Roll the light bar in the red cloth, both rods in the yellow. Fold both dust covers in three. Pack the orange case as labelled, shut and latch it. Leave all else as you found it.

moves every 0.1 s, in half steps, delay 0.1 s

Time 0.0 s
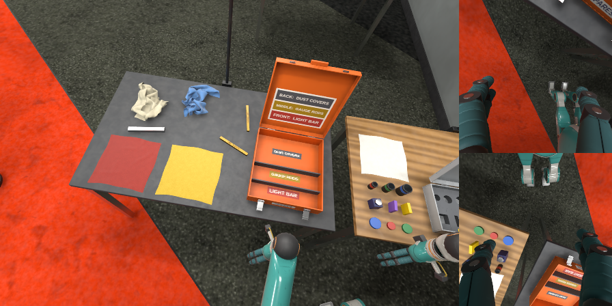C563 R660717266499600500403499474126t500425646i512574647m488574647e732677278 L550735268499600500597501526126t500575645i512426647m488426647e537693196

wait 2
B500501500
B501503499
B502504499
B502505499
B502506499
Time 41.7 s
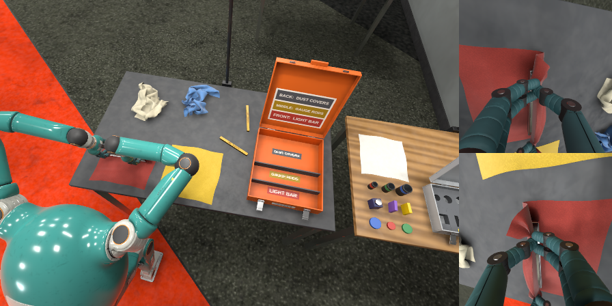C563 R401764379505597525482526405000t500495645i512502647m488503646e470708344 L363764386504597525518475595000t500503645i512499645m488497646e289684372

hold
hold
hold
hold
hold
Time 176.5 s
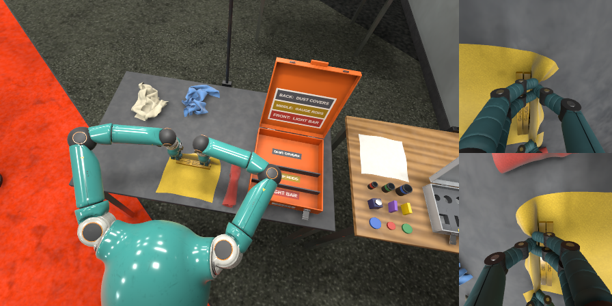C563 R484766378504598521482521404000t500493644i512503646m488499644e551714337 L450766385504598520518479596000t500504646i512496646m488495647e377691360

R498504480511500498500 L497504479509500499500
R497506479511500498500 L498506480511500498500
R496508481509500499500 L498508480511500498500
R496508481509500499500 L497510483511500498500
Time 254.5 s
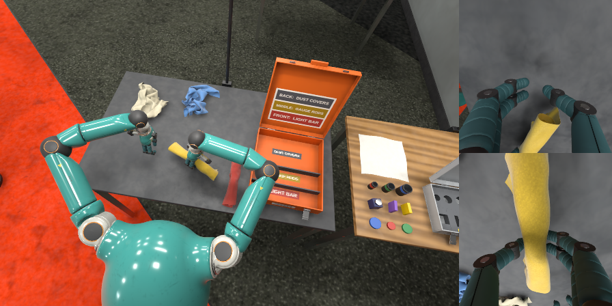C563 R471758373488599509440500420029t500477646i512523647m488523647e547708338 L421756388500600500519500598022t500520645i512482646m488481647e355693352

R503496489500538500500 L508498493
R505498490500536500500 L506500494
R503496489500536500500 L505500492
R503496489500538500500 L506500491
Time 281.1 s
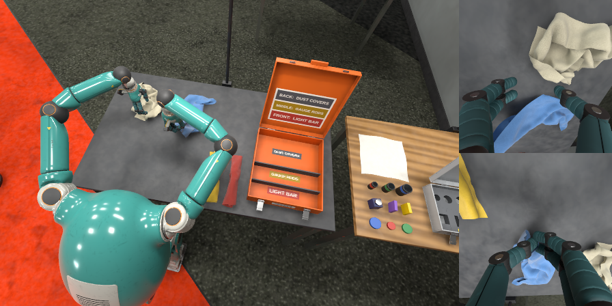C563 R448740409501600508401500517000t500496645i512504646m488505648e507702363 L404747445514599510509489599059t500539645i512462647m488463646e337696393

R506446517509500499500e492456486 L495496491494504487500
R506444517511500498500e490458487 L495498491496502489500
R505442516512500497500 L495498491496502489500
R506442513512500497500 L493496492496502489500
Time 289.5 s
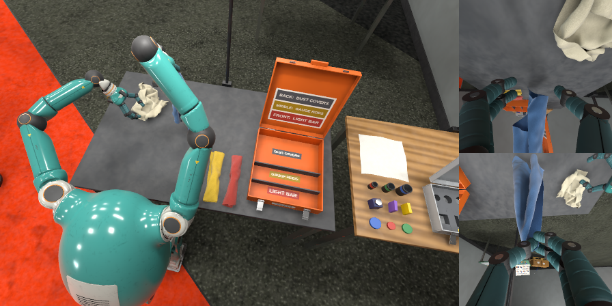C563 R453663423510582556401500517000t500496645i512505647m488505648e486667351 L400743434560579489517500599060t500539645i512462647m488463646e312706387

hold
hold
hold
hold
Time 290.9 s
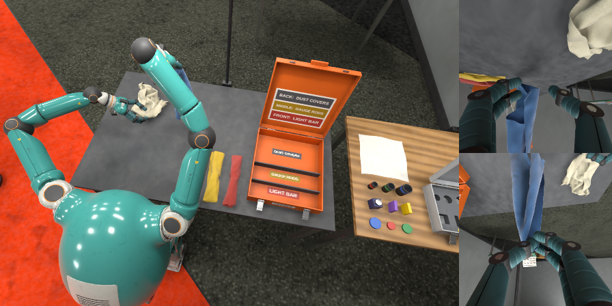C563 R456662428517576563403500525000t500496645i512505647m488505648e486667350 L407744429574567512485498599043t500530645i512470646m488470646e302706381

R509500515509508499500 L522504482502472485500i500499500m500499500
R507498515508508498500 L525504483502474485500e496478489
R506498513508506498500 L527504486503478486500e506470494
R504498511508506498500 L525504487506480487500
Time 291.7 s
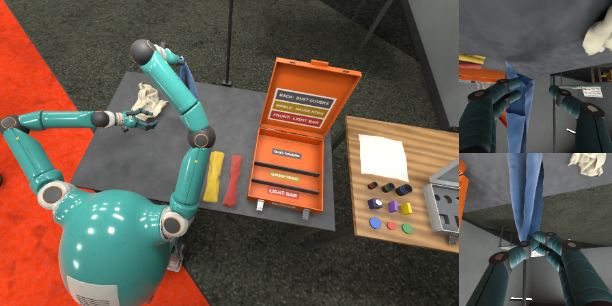C563 R459661434525568569406500535000t500496645i512505647m488505648e486668352 L419746421577548542453498588043t500531645i512470646m488470646e302704380

R508500516509508495500 L541506487511476484500e529580541
R509498518509508495500e495502503 L545506485512474481500e543588544
R509496518510508497500e495498503 L545506482512474481500e557592545
R507498515508506498500 L536504485509478483500e553578533
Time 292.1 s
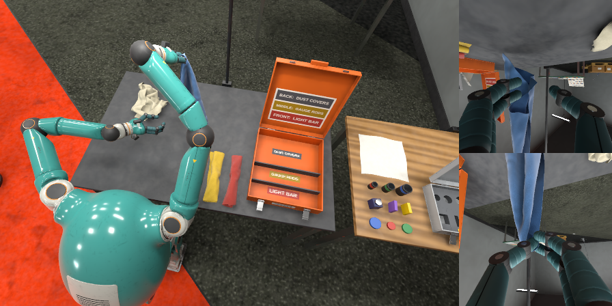C563 R460661437531563571408500540000t500496645i512505647m488505648e485668352 L427747419574537557439498579044t500531645i512470646m488470646e308717387

R502500508 L517502494504488491500e528542516
hold
hold
hold
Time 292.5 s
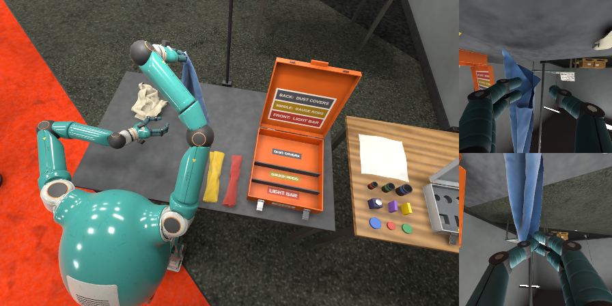C563 R461661439533561572409500541000t500496645i512505647m488505648e485668352 L430747418571531563433500575044t500531645i512470646m488470646e315727391

hold
hold
hold
hold
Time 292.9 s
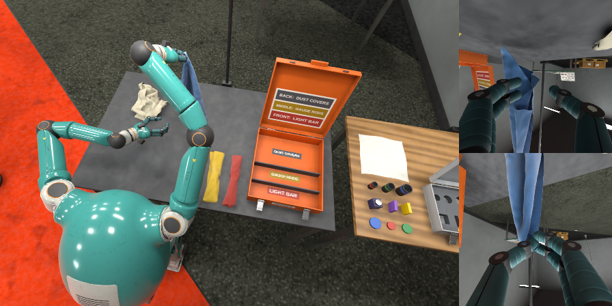C563 R461661439533561572409500541000t500496645i512505647m488505648e485668352 L430747418571531563434500575044t500531645i512470646m488470646e315727391

hold
hold
hold
hold
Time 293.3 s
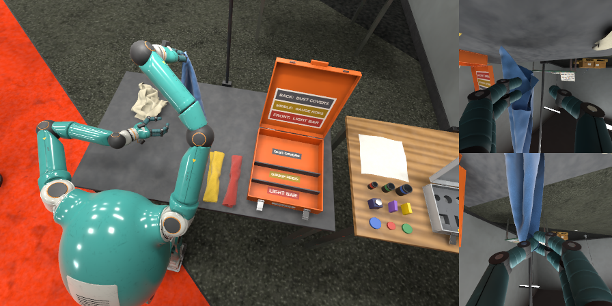C563 R461661439533561572409500541000t500496645i512505647m488505648e485668352 L430747418571531563434500575044t500531645i512470646m488470646e314727391

hold
hold
hold
hold
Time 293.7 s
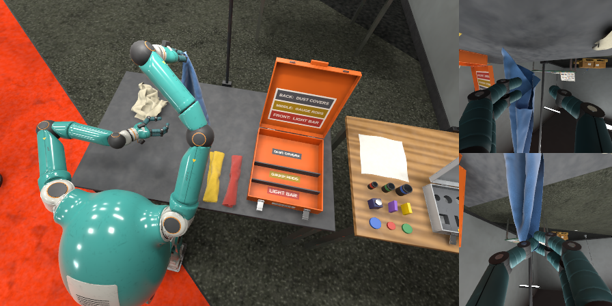C563 R461661439533561572409500541000t500496645i512505647m488505648e485668352 L430747418571531563434500575044t500531645i512470646m488470646e314727391

hold
hold
hold
hold
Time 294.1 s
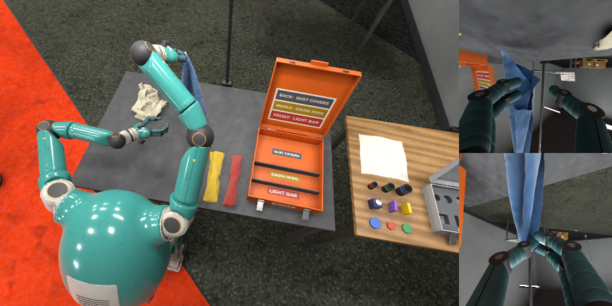C563 R461661439533561572409500541000t500496645i512505647m488505648e485668352 L430747418571531563434500575044t500531645i512470646m488470646e314727391

hold
hold
hold
hold
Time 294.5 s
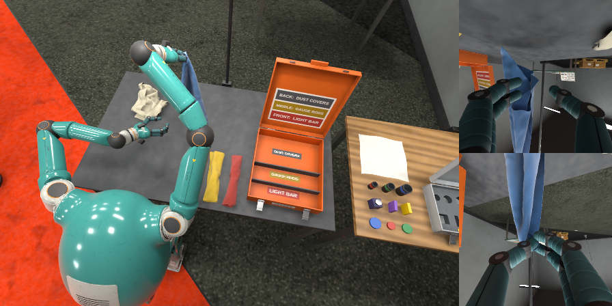C563 R461661439533561572409500541000t500496645i512505647m488505648e485668352 L430747418571531563434500575044t500531645i512470646m488470646e314727391

hold
hold
hold
hold
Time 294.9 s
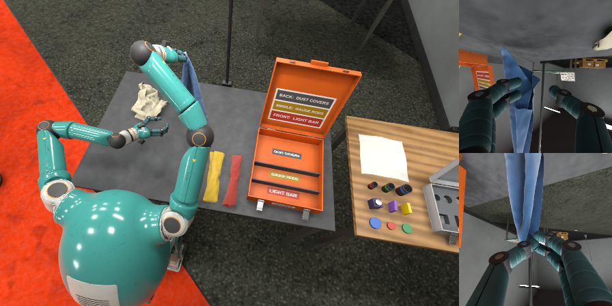C563 R461661439533561572409500541000t500496645i512505647m488505648e485668352 L430747418571531563434500575044t500531645i512470646m488470646e314727391

hold
hold
hold
hold
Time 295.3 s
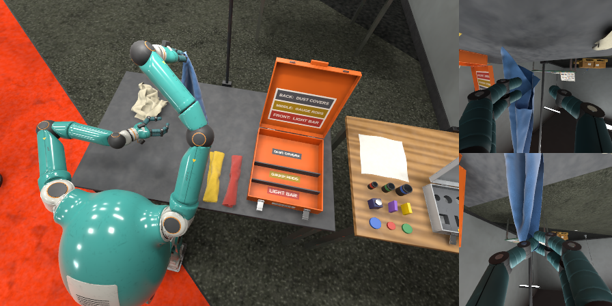C563 R461661439533561572409500541000t500496645i512505647m488505648e485668352 L430747418571531563434500575044t500531645i512470646m488470646e314727391

hold
hold
hold
hold
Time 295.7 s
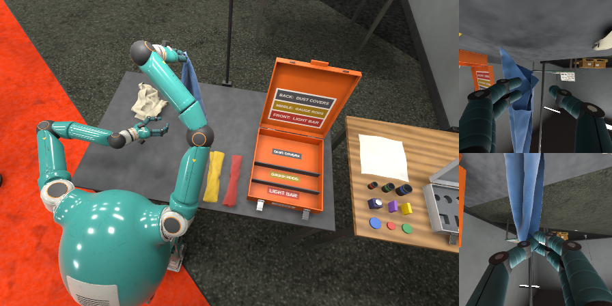C563 R461661439533561572409500541000t500496645i512505647m488505648e485668352 L430747418571531563434500575044t500531645i512470646m488470646e314727391

hold
hold
hold
hold
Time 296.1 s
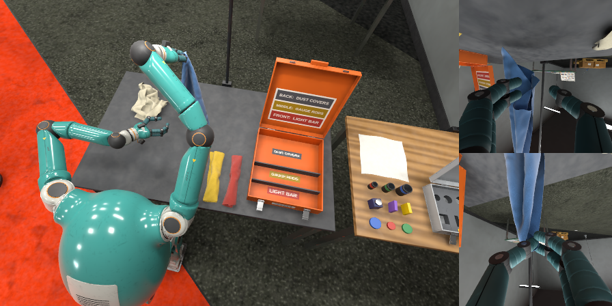C563 R461661439533561572409500541000t500496645i512505647m488505648e485668352 L430747418571531563434500575044t500531645i512470646m488470646e314727391

hold
hold
hold
hold
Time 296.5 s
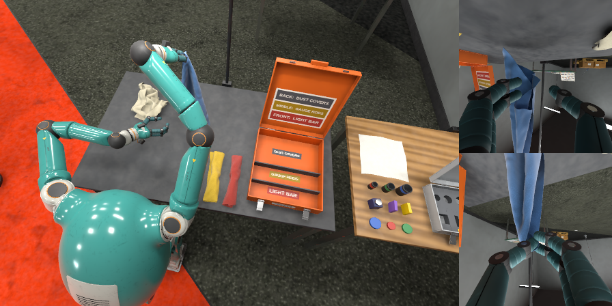C563 R461661439533561572409500541000t500496645i512505647m488505648e485668352 L430747418571531563434500575044t500531645i512470646m488470646e314727391

hold
hold
hold
hold
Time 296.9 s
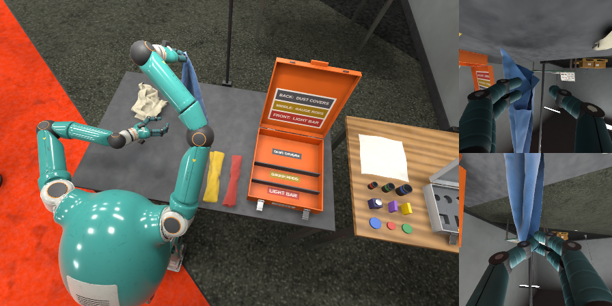C563 R461661439533561572409500541000t500496645i512505647m488505648e485668352 L430747418571531563434500575044t500531645i512470646m488470646e314727391

hold
hold
hold
hold
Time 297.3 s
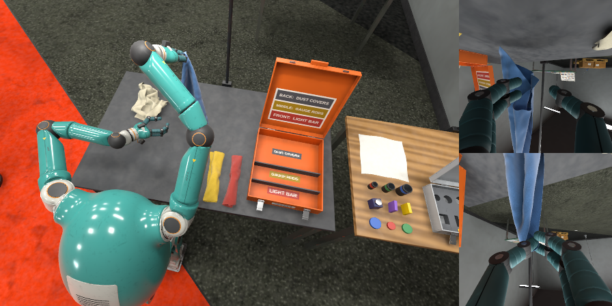C563 R461661439533561572409500541000t500496645i512505647m488505648e485668352 L430747418571531563434500575044t500531645i512470646m488470646e314727391

hold
hold
hold
hold
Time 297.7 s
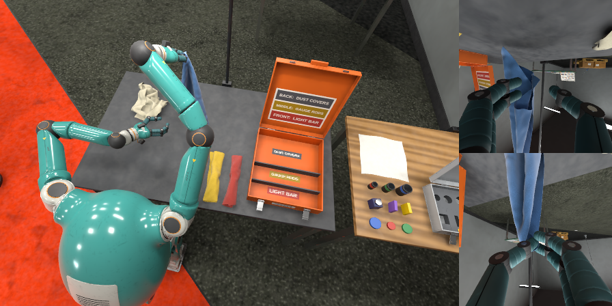C563 R461661439533561572409500541000t500496645i512505647m488505648e485668352 L430747418571531563434500575044t500531645i512470646m488470646e314727391

hold
hold
hold
hold
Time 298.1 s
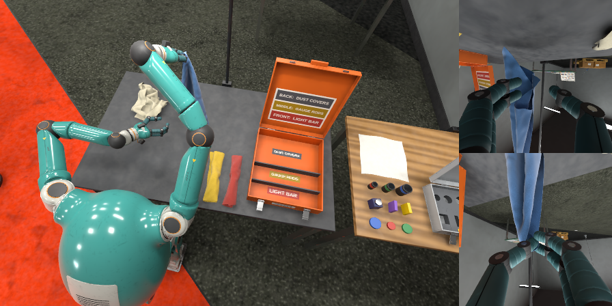C563 R461661439533561572409500541000t500496645i512505647m488505648e485668352 L430747418571531563434500575044t500531645i512470646m488470646e314727391

hold
hold
hold
hold
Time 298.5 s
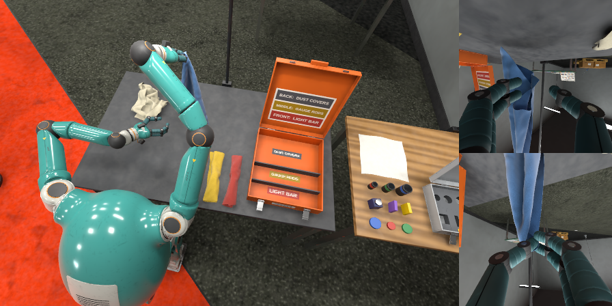C563 R461661439533561572409500541000t500496645i512505647m488505648e485668352 L430747418571531563434500575044t500531645i512470646m488470646e314727391

hold
hold
hold
hold
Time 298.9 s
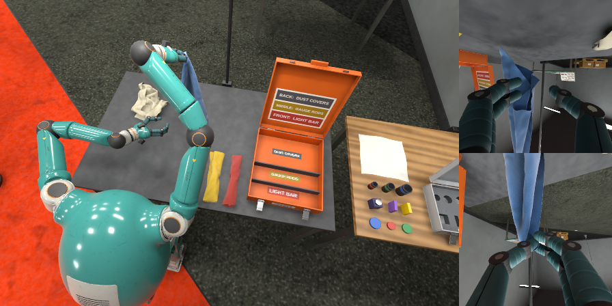C563 R461661439533561572409500541000t500496645i512505647m488505648e485668352 L430747418571531563434500575044t500531645i512470646m488470646e314727391

hold
hold
hold
hold
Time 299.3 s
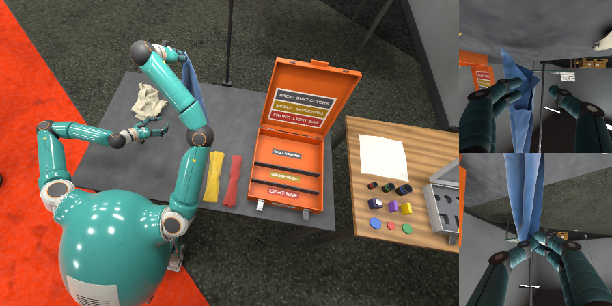C563 R461661439533561572409500541000t500496645i512505647m488505648e485668352 L430747418571531563434500575044t500531645i512470646m488470646e314727391

hold
hold
L501500502t500502500i500499500m500499500
L505502516502510496500e487516494
L509502530503520493500e474530488
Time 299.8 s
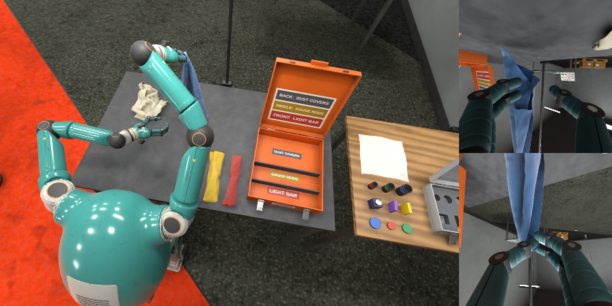C563 R461661439533561572409500541000t500496645i512505647m488505648e485668352 L431747418572531563434500575045t500531645i512470646m488470646e315727391

L507504538505526492500e472532484
L509502539506526491500e478526487
L509502539505526490500e488520491
L511502538504526491500e495512496
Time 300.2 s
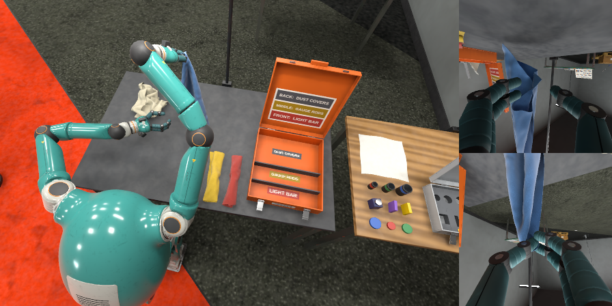C563 R461661439533561572409500541000t500496645i512505647m488505648e484668352 L433748425584524549449501586046t500532645i512470646m488469646e310733389

L509504539505526492500e501494502
L510504536505528492500e509478506
L512500535504526491500
L512496535505524490500
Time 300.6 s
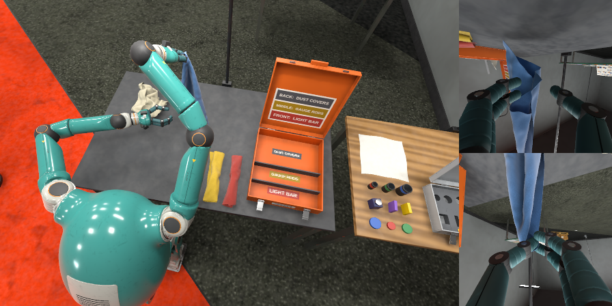C563 R461661439533561572409500541000t500496645i512505647m488505648e485668352 L436748434594517530469501595046t500532645i512470646m488469646e311730390

L506498522
L501498509502506499500
hold
L500500500500500500500
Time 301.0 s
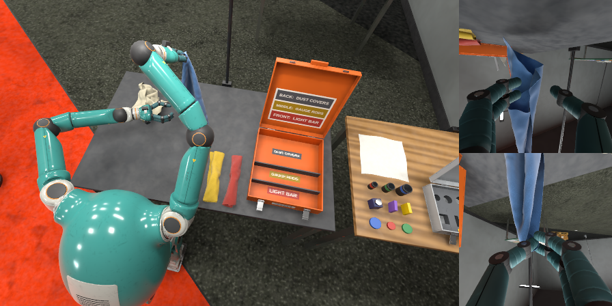C563 R461661439533561572409500541000t500496645i512505647m488505648e485668352 L437748437596514524476500597046t500532645i512470646m488469646e315723391

L500500500
hold
hold
hold
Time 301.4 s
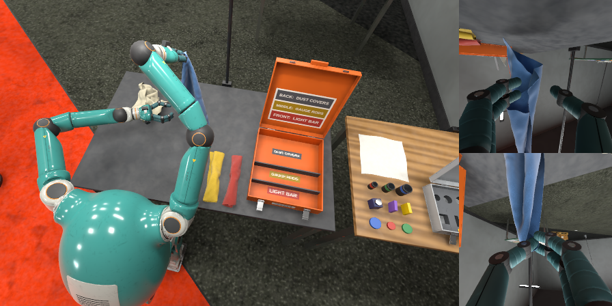C563 R461661439533561572409500541000t500496645i512505647m488505648e485668352 L437748437596514524476500597046t500532645i512470646m488469646e314723391

L509500506506508499500t500497500i500502500m500503500
L518500510514516496500t500494499i500504499m500504499
L523498512517520497500t500498500i500502500m500503500
L522500513518520499500t500494499i500506499m500505499
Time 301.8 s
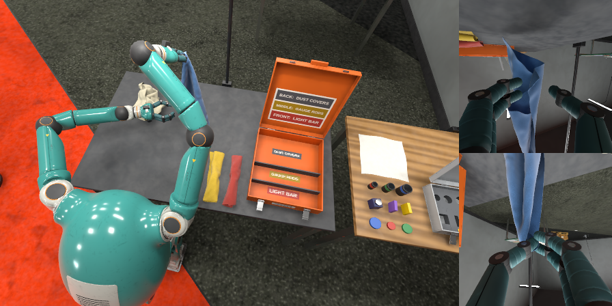C563 R461661439533561572409500541000t500496645i512505647m488505648e485668352 L439748438598511518483494598040t500529645i512472646m488472646e318721393

L522498513518520499500t500486497i500511498m500511498
L522500513517520497500t500497500i500502500m500502500
L523500512517520497500t500505501i500496501m500496501e549494512
L524500509517518497500e555494514
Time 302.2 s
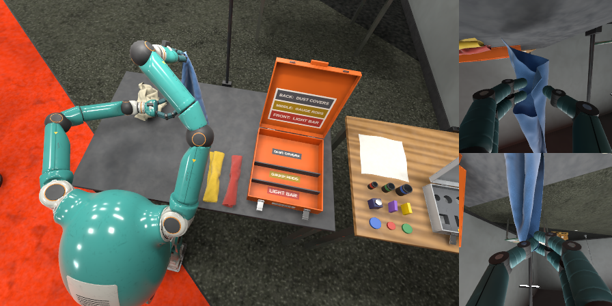C563 R461661439533561572409500541000t500496645i512505647m488505648e485668352 L444748441600508504498482598027t500521644i512478645m488478645e327719396

L526498508514514496500t500506501e548502510
L526500505510512497500t500502501e545506508
L529504501507512496500e544512506
L531500500509510495500e544512506
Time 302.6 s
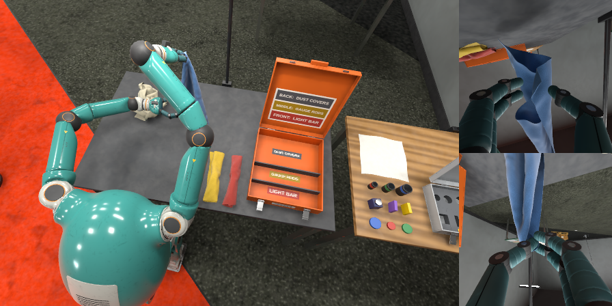C563 R461661439533561572409500541000t500496645i512505647m488505648e485668352 L450748442600505492509472596040t500529645i512473646m488472646e340720398

L529500499509510495500
L528500500507510496500
L518502499
L507500500
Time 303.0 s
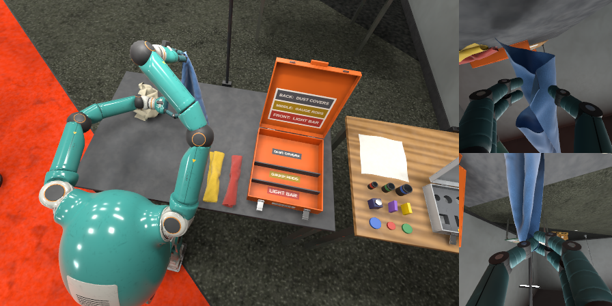C563 R461661439533561572409500541000t500496645i512505647m488505648e484668352 L456748441599503486515467593040t500529646i512472646m488472646e348722399

hold
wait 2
Lt500496500i500504500m500504500
Lt500495500
Lt500495500i500504500m500504500
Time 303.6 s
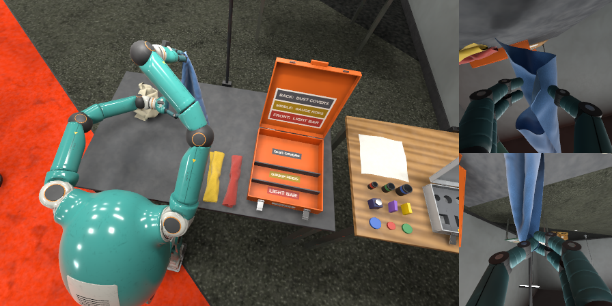C563 R461661439533561572409500541000t500496645i512505647m488505648e484668352 L456748441599503486514467593037t500527646i512474646m488474646e348722399

Lt500495500i500504500m500504500
Lt500495500i500504500m500504500
Lt500495500i500504500m500504500
Lt500495500i500504500m500504500
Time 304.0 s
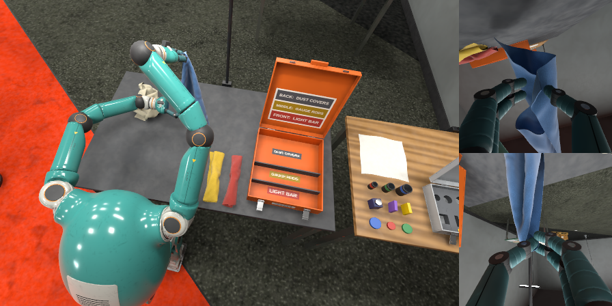C563 R461661439533561572409500541000t500496645i512505647m488505648e484668352 L456748441599503486514467593026t500521646i512479646m488478646e348722399

Lt500495500i500504500m500504500
Lt500495500i500504500m500504500
Lt500495500i500504500m500504500
Lt500495500i500504500m500504500
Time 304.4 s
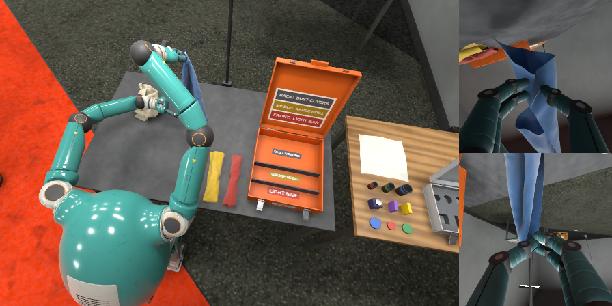C563 R461661439533561572409500541000t500496645i512505647m488505648e484668352 L456748442599503486514467593015t500515646i512483646m488483646e348722399

Lt500495500i500504500m500504500
Lt500495500i500504500m500504500
Lt500495500i500504500m500504500
Lt500495500i500504500m500504500
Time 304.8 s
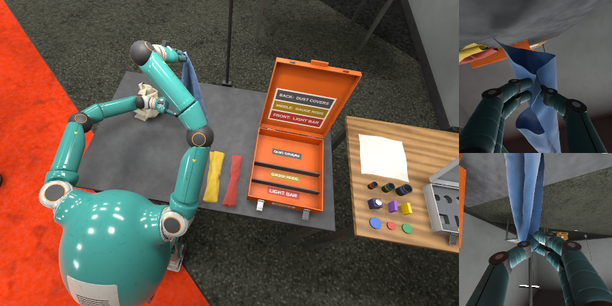C563 R461661439533561572409500541000t500496645i512505647m488505648e484668352 L456748442599503486514467593005t500509646i512488646m488487646e348722399

Lt500495500i500504500m500504500
Lt500495500i500504500m500505500
Lt500495500i500505500m500505500
Li500506500m500506500
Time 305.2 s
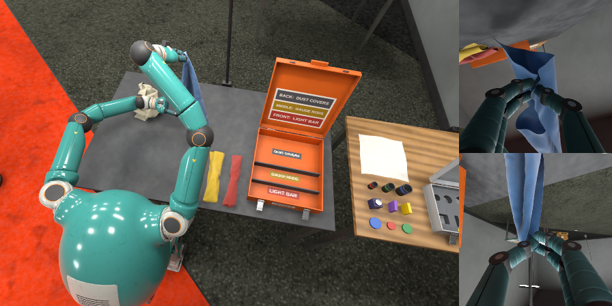C563 R461661439533561572409500541000t500496645i512505647m488505648e484668352 L456748442599503486514467593000t500505646i512491647m488490647e348722399

Lt500498499i500506500m500507500
Li500508499m500508499
Lt500494497i500504498m500504498
Lt500483492i500511494m500511494
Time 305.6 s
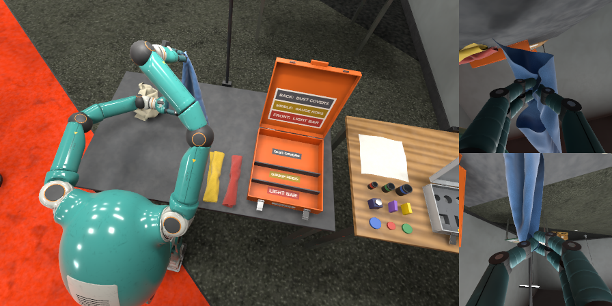C563 R461661439533561572409500541000t500496645i512505647m488505648e484668352 L456748442599503486514467593000t500507648i512494648m488494648e348722399

Lt500473484i500519489m500519489
Lt500467478i500525486m500525486
hold
hold
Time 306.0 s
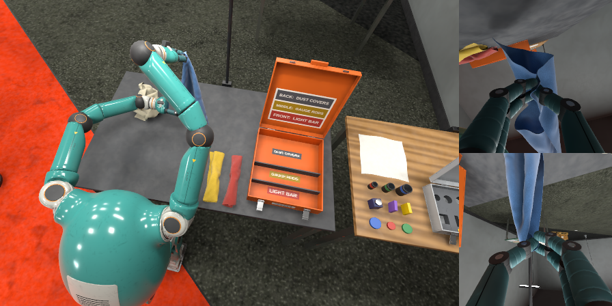C563 R461661439533561572409500541000t500496645i512505647m488505648e484668352 L456748442599503486514467593000t500503646i512496646m488494647e348722399

Lt500471480i500521488
hold
hold
hold
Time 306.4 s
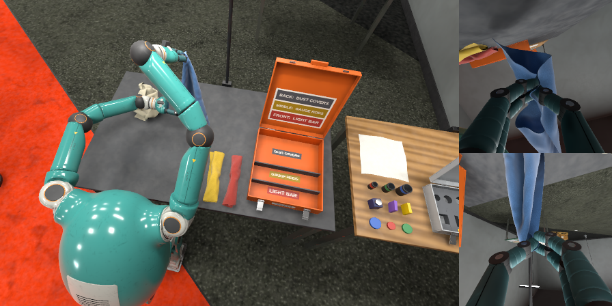C563 R461661439533561572409500541000t500496645i512505647m488505648e484668352 L456748442599503486514467593000t500503646i512497646m488494647e348722399

hold
hold
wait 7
L490494499497488502500
R502500499498500501500 L480488498494476506500
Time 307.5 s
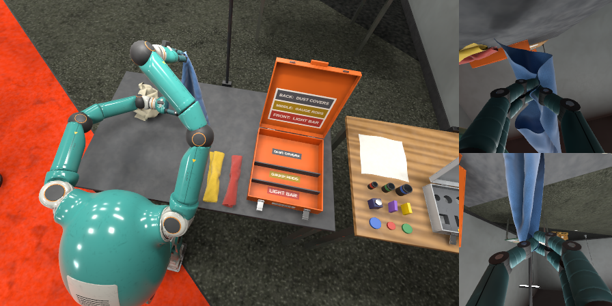C563 R461661439533561572409500541000t500496645i512505647m488505648e484668352 L456748442599503486514467593000t500503646i512497646m488494647e348722399

L474484495492470507500
R498500497498498501500 L475486494491470508500
L478486495491470508500
R501500497498498501500 L478484495491470508500
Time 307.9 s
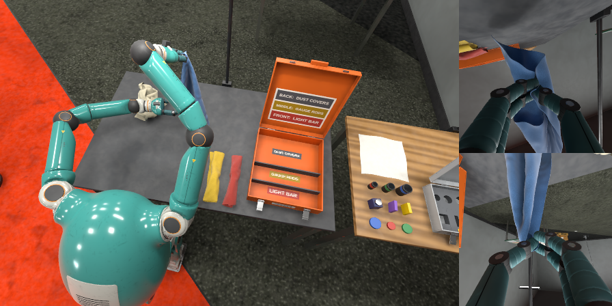C563 R461661439532562572409500541000t500496645i512505647m488505648e485668352 L451745441600507506496473596000t500503646i512497646m488494647e334717397

R501500497497498499500 L478488495491470508500
R501498497497498499500 L478490495491472508500
R499498498498498501500 L478490495492472510500
L476488496492470510500
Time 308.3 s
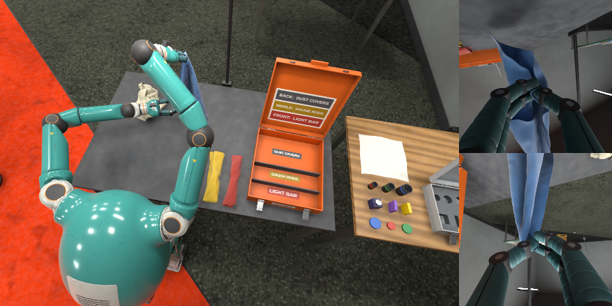C563 R461661438531563571408500540000t500496645i512505647m488505648e485668352 L446742441595514527477478595000t500502645i512497645m488495647e323721395

R501500497498498501500 L476488498491470508500
R499498494 L478484502492470507500
R496496489498496501500 L483480503502476515500
R493494485496494500500 L489482504512484523500e508466505
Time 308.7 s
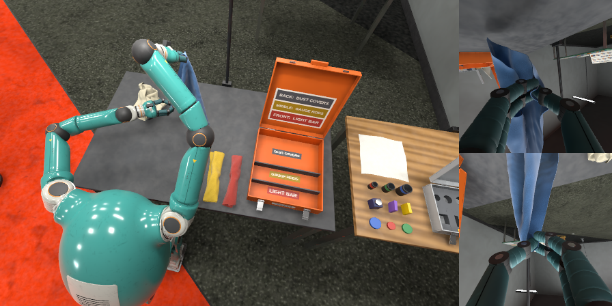C563 R461661437529564571407500538000t500496645i512505647m488505648e485668352 L441739440585523547456481588000t500502645i512497645m488495647e319735393

R492494484496494500500 L491482505515490528500
R491494482497494502500 L494482506515490528500
R490494480495494503500 L494484506516490530500
R490490480494492501500 L496484505516490530500
